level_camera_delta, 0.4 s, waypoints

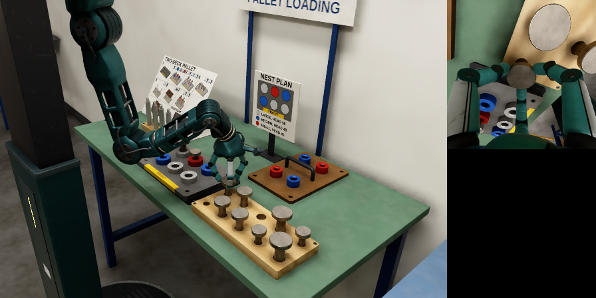R 23 612 1015, 0 100 0, -83 0 -56, 41, tips 0 -29 152, 25 14 151, -25 14 152. Base. Camera 1511, 1 45 90, 100 -1 0

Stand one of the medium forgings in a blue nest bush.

R498468506501499500485t500522490i472484485m528483484 B500500500
